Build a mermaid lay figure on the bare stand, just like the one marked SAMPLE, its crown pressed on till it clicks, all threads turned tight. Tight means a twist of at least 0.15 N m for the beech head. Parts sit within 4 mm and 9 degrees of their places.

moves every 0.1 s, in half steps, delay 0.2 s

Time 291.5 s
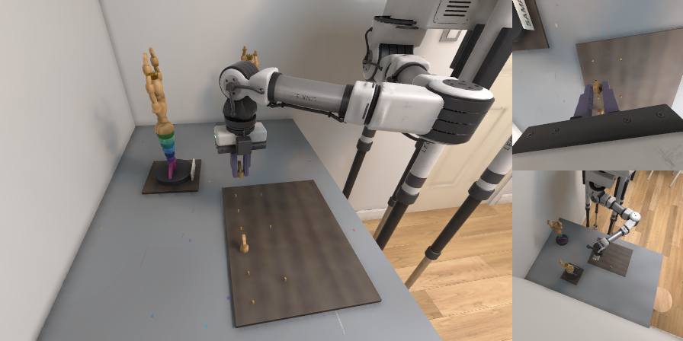C537 R493592373500600500596500528018e578535344

R503420581501492499500
R504420579501492499500
R505420581500494500500
R504420582500496500500
R502422584501496499500
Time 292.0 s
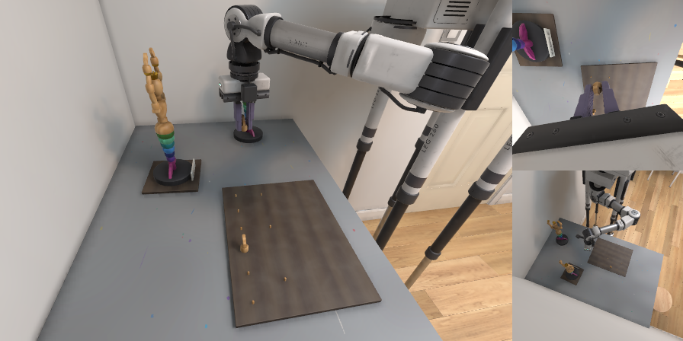C537 R495568396500600500593500536018e568520348

R504426585501494499500
R507430588
R507432591500496500500
R507436593500496500500
R508442598501494499500
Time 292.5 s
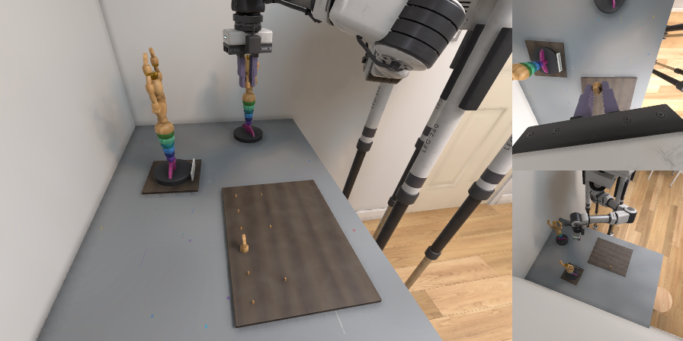C537 R496548419500600499592500540018e556506357

R511450601
R512460605501496501500e437478555
R512470605501494501500e430494557
R513478601e439486561
R511486581501496499500e454488553
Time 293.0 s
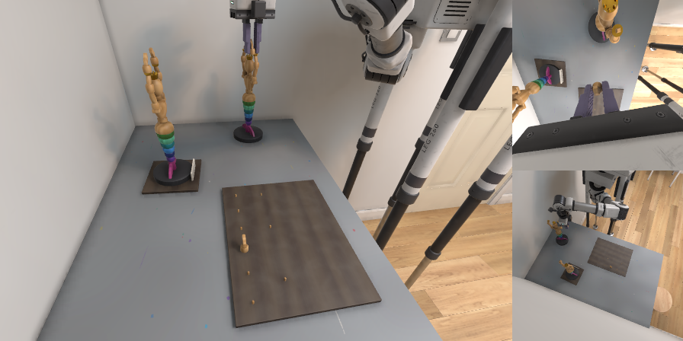C537 R498535446500600500590500544018e540497372

R509494555e460508536
R505500528e470518518
R501500510500500500500e486512508
hold
hold
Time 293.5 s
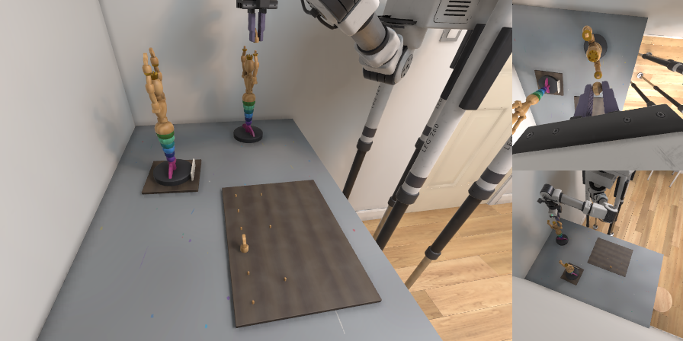C537 R500532461501600500588499547018e531497380

hold
hold
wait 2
R500510503
R498522507
R498528507
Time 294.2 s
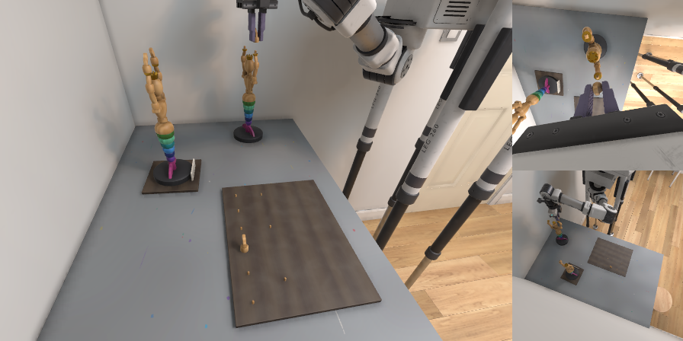C537 R500533461500600500588500547018e531498380

R500530503
R500528500
R500524500
R500516500
hold
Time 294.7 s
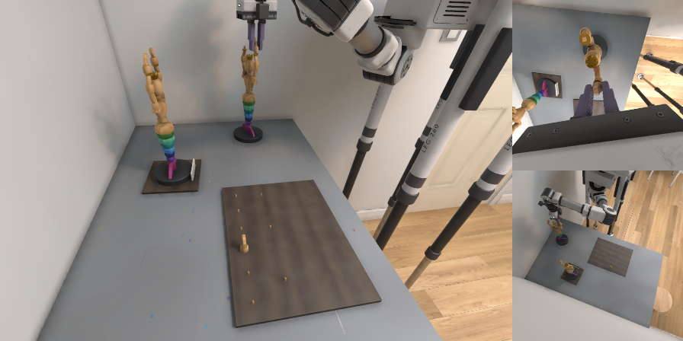C537 R500540462501600500589500547018e530501380

hold
R500500500500498500513
hold
R500500500500500500500
hold
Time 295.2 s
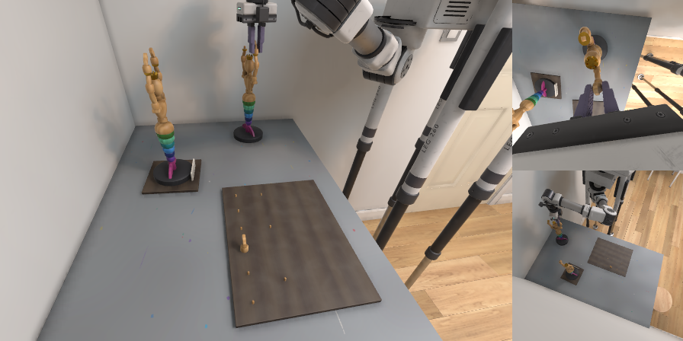C537 R500541462500600500588500547018e530501380

hold
hold
hold
hold
hold
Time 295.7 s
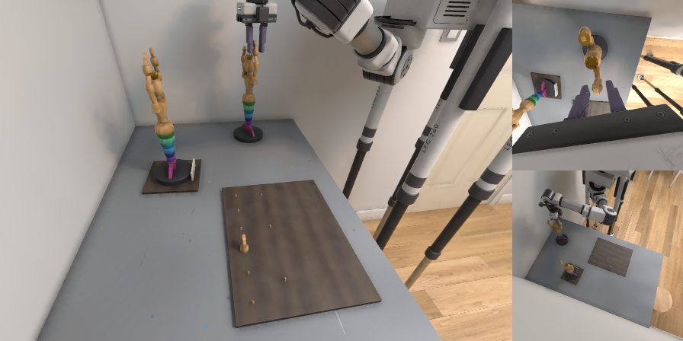C537 R500541462500600500588500547031e530501380

R500480500
R500460497
R503460489500504500500
R508474476500508500500
R515494449500510500500
R523510423500510500500
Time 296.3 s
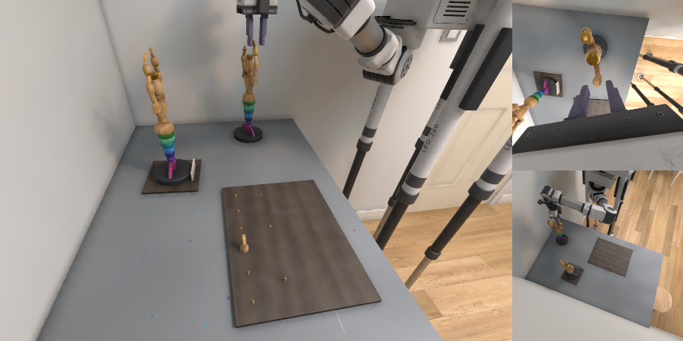C537 R501534461500600500589500545031e532499379

R526522403500508500500
R526526397500506500500
R525530396500506500500e589524428
R523532397499506499500e607502436
R521534397497506500500e609502446
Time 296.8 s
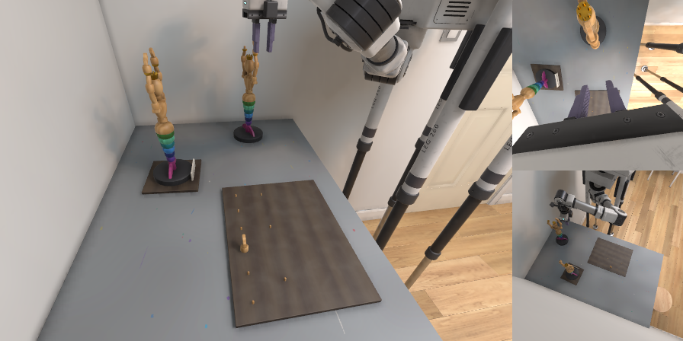C537 R507538439500600500592500538031e549508360

R516538398500506500500e604510456
R511542398500504500500e597518462
R508546398499504499500e587524469
R504550400497506500500e581514480
R498552402e570522483
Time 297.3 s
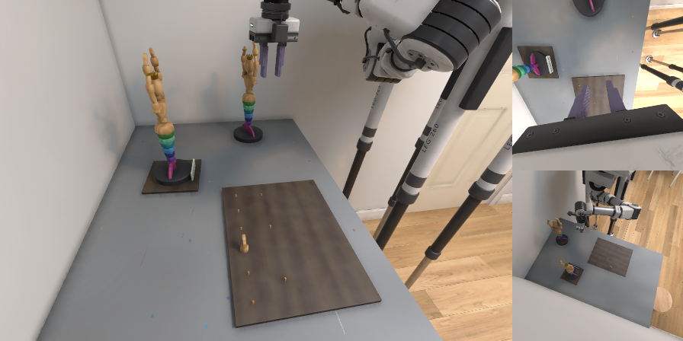C537 R511548412500600501594500534031e575511349

R492556405500504500500e550536485
R485560409500506500500
R479564412
R475566416499504501500
R472568419499506501500
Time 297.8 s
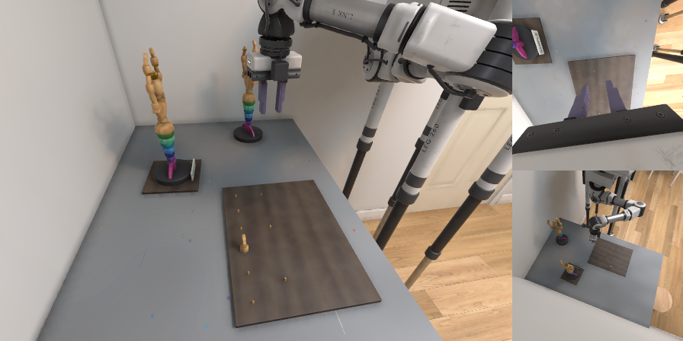C537 R510563386501600500596499529031e588521345

R471570420497506500500
R468572423499506499500
R468572423500506500500
R471572420499506501500
R475570419499504501500
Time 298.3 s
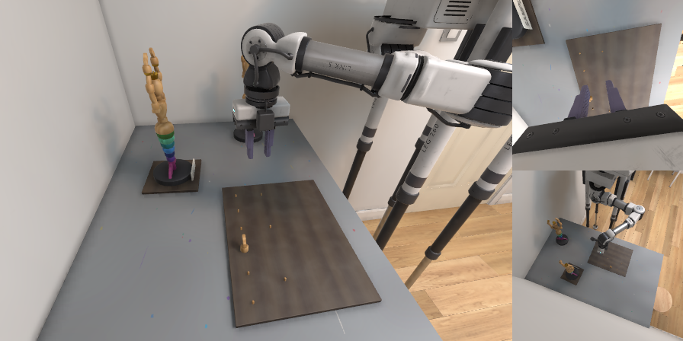C537 R503580367501600500597499525031e589530343

R481568416499504501500
R485566415499506501500
R490560418499506501500
R494550428
R497532450499502501500
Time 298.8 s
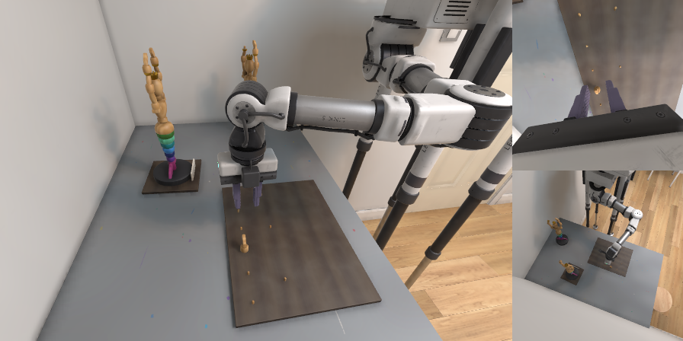C537 R498600342501600500598499519031e587541343

R499518470
R499508487
R499502496500500500500
hold
hold
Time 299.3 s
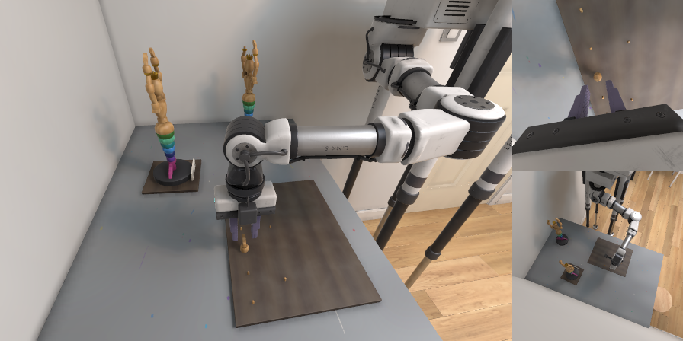C537 R498606333500600500598500518031e586543343

hold
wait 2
R500516500
R501534501500498500500
R500546503
R501546501
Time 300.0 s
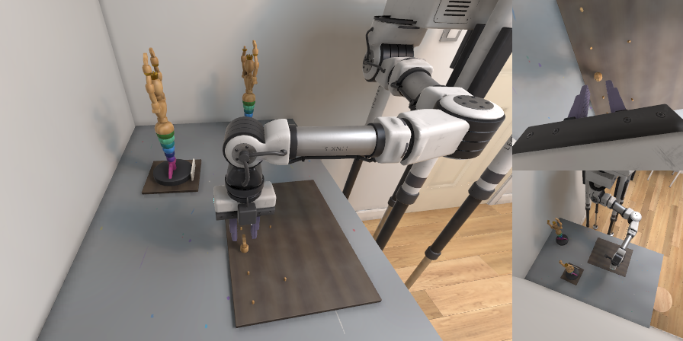C537 R497607333500600500598500518031e586543343

R500540500
R500530500
R500518500
R500506500
hold
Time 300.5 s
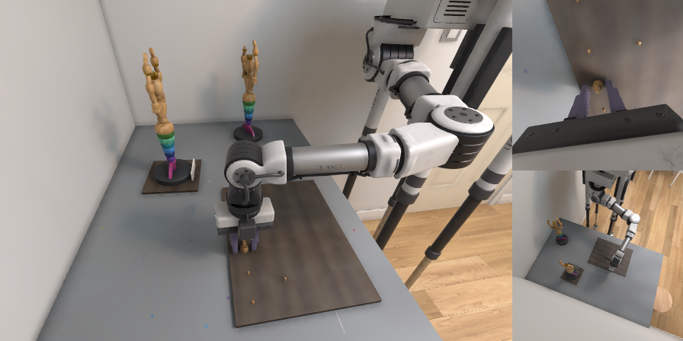C537 R498618333500600500598500519031e585549344

hold
R500498500500500500480
hold
R500500500
hold
hold
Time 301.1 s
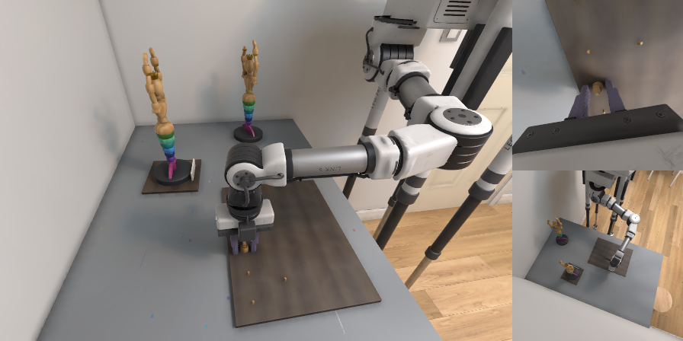C537 R498618333500600500598500519019e585549344

hold
R500488500500500500493
R500468500
R500442506500510500500e503476497
R501424516500528500500e503470497
R498416535500548500500
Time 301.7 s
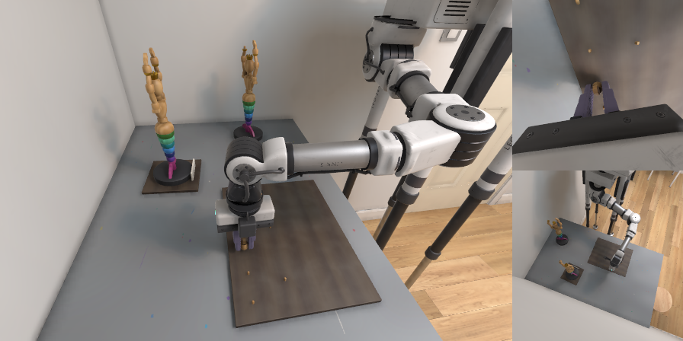C537 R498612333500600500599500516018e586546343

R495418558500560500500
R493426576500564500500
R490432587501562499500
R488438592501560499500
R484442593500558500500
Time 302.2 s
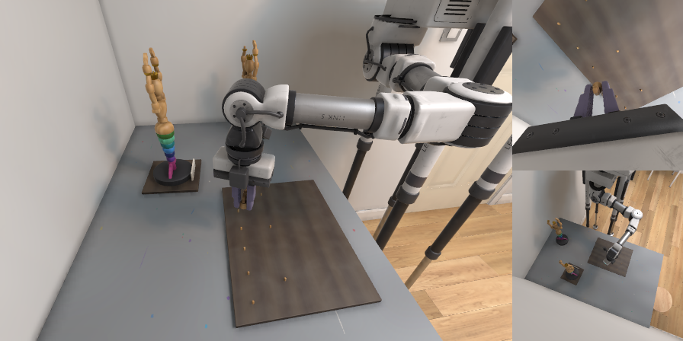C537 R496591349500600500594500465018e585536343

R482444594500558500500
R482444594501556499500
R481446596501554499500
R480446594500552500500
R480446594500552500500
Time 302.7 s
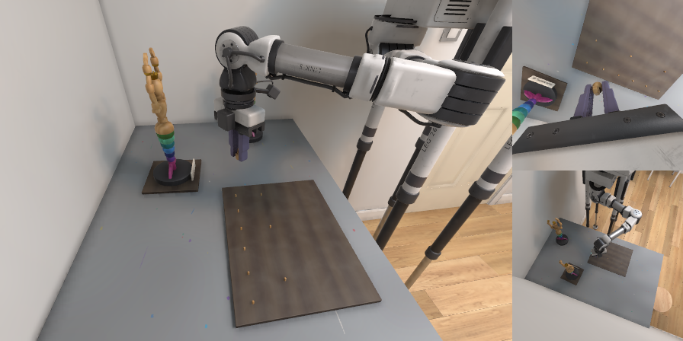C537 R491576374500600500564499423018e575528345

R480446594503552500500
R481446596501552499500e441462526
R481446596500550500500e443446533
R481446596500550500500e440454536
R482446597501548501500e440468536
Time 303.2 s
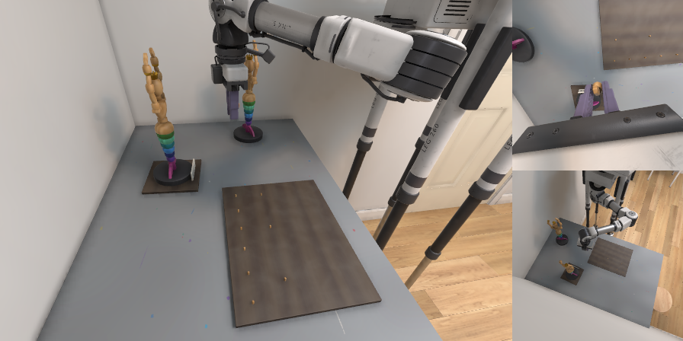C537 R486562399501600499521499402018e560518351

R485450597503548500500
R489452599500548500500
R494452600500550500500
R496454600500550500500
R501458602501548499500
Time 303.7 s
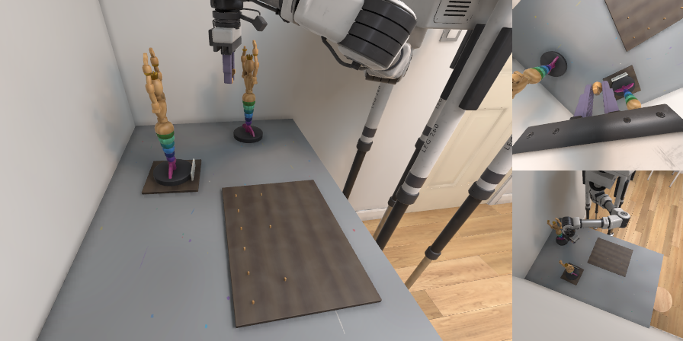C537 R483549425500600499476500403018e543511363

R504460602500546500500
R511462603501546501500
R515464605501546501500
R519470604500546500500
R523474605500546500500e456480573
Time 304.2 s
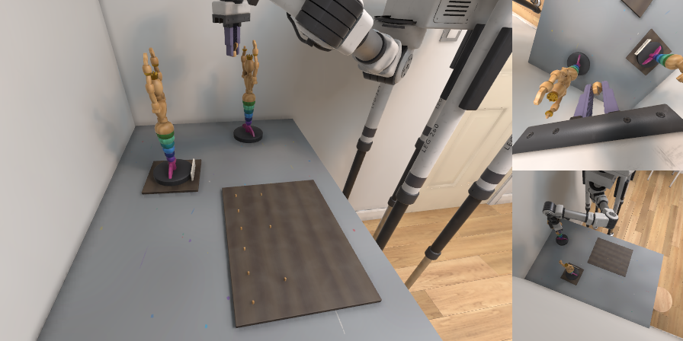C537 R484538453500600500438500422018e528506379

R526478600501542499500e455496571
R528482590501538499500e458504568
R523488570500528500500
R515494544501518501500
R507498521501508501500
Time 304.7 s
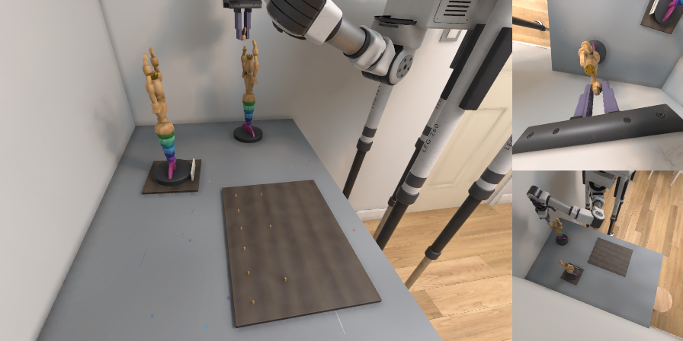C537 R491532477501600499414500449018e517504397

hold
hold
R500500500
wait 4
R496508501500502500500
R493516501500504500500
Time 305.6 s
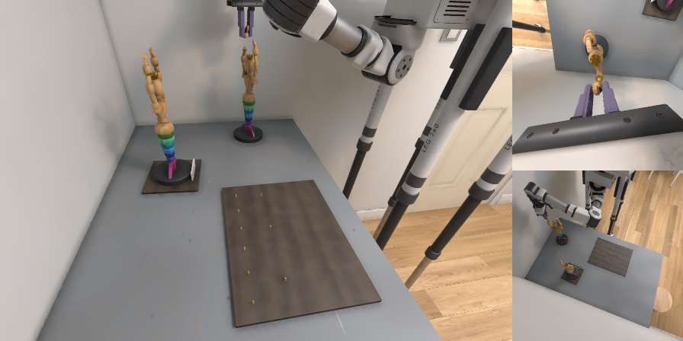C537 R492532480500600500412500452018e516504399

R494526503
R499530501
R500530500
R501528499
R500518500
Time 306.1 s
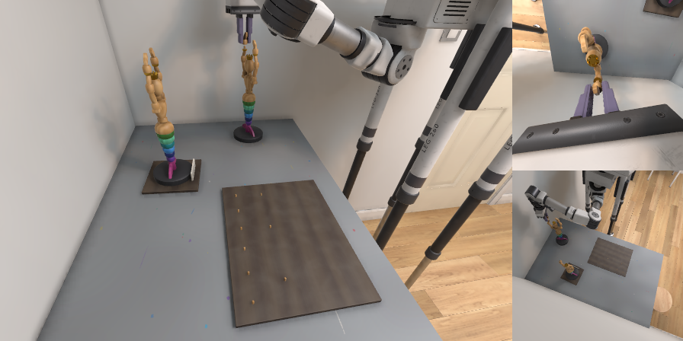C537 R490538480500600500411500454018e515507398

hold
hold
hold
R500500500500500500513
hold
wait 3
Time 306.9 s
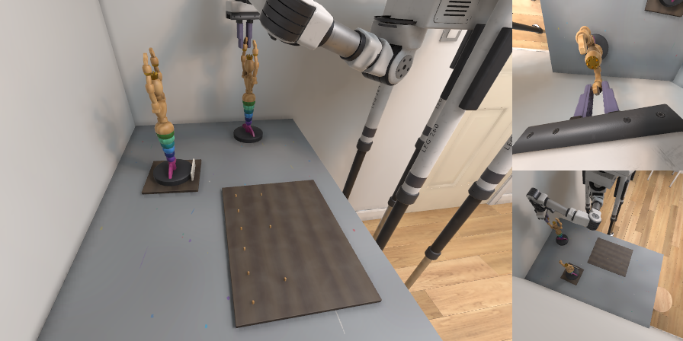C537 R490541480500600500411500453018e515508398

hold
hold
hold
R500480500500500500509
R501458499500496500500
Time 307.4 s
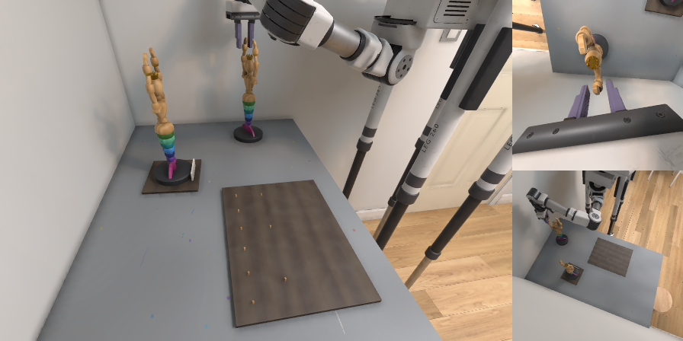C537 R491541480500600500411500453031e515508398

R507442502504480502500
R518442505507460504500
R539456509508444506500
R562476513508438509500e536452480
R579506516508436509500e527470479
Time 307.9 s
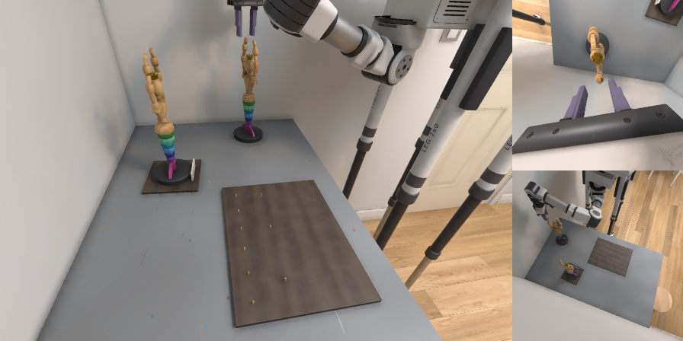C537 R493529481498600503422500437040e519500397

R585532516507436510500e513490485
R570562513505440509500e494516494
R552584511504446507500e486526497
R531600503504454507500e486530497
R517606498503462506500e476550498
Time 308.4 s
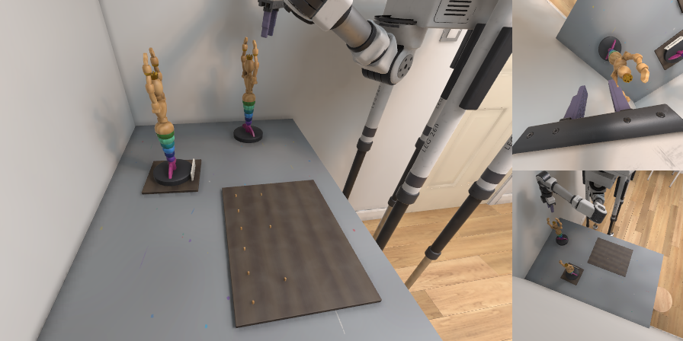C537 R511534484486599504464499407040e522497394

R509608492501470504500e475556497
R503608489501476504500e483546494
R500608486501480504500
R500606483500484503500
R500606480500486503500
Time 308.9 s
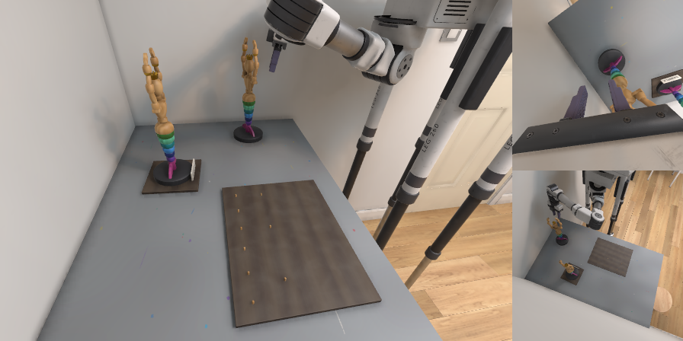C537 R515565483479598500498500400040e516510393

R503606480500488503500
R506606480500490503500
R507604482500492503500
R507596482500494500500
R509582483500496500500
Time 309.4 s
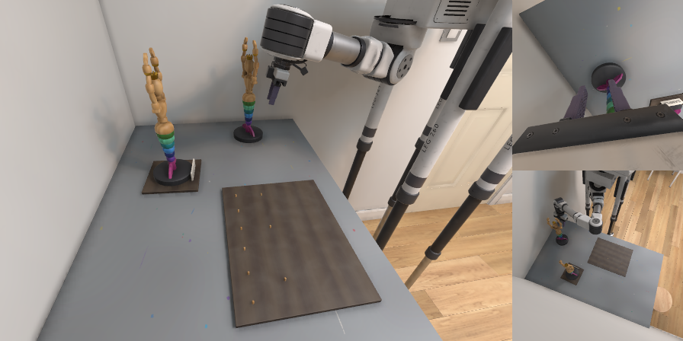C537 R516593477477597497510500400040e514521392

R507556487
R504532493500498500500
R503514497500498500500
hold
hold
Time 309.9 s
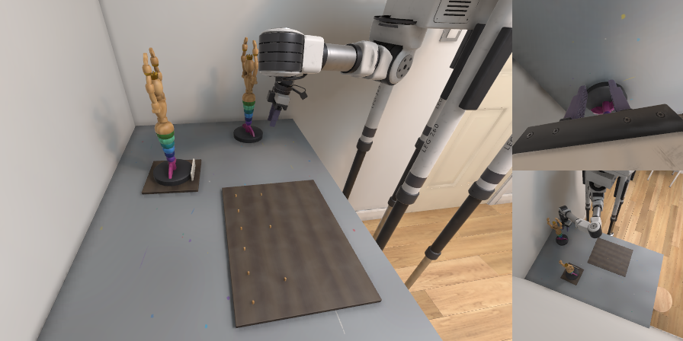C537 R517609474477597497513500401040e513527392

hold
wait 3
R485514495
R472532491500502503500e503518489
R476542492e502530493
R489542497
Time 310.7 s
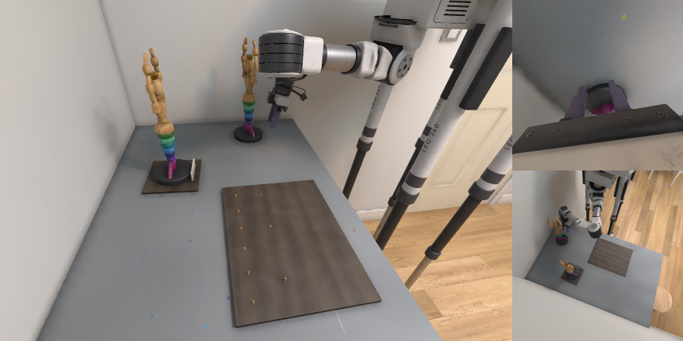C537 R517611474477597497513500401040e513528392

R490530498
R487516498
R483506497
R480502497
R472500497
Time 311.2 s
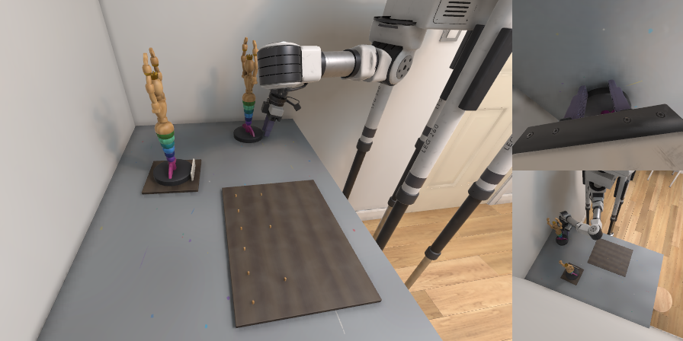C537 R511619473476597497512500401040e513533391

R458500496
R453500495
R455500493
R453500492
R452500493
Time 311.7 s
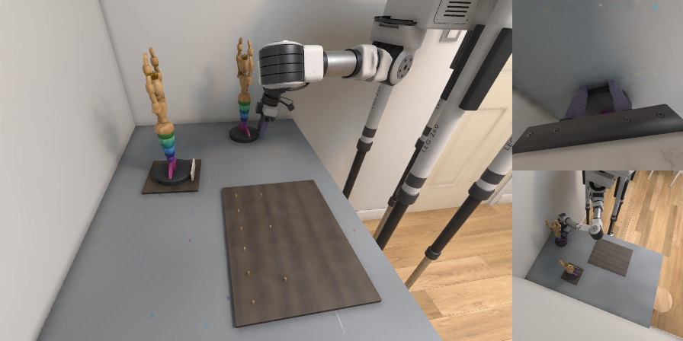C537 R505619472477597497512500401040e514532389

R453500495
R452500493
R453500492
R452500493
R453500495
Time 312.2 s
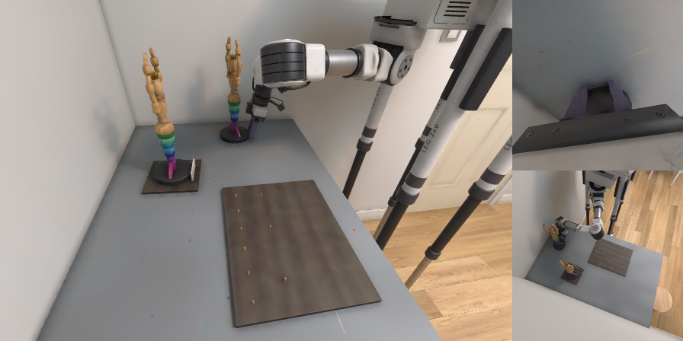C537 R495619471477597497512500401040e514531388

R453500495
R453500492
R452500493
R452500493
R453500495
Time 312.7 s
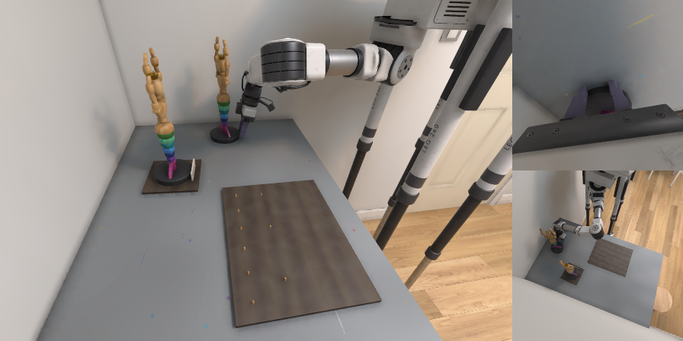C537 R486619469477597497512500401040e514531389

R455500493
R455500493
R455500493
R452500493e496510507
R452500493
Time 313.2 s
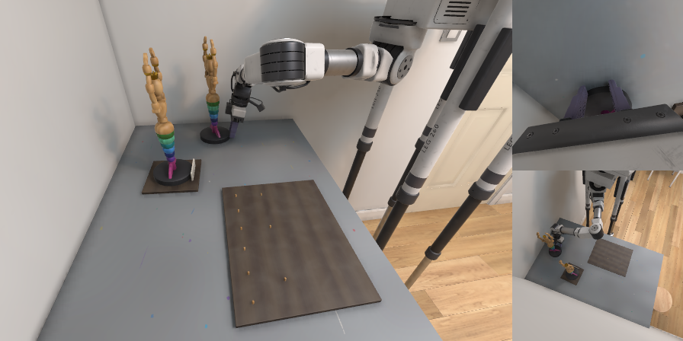C537 R476619468477597497512500401040e514531390

R455502493
R456502495
R452502493
R452502493
R453502492
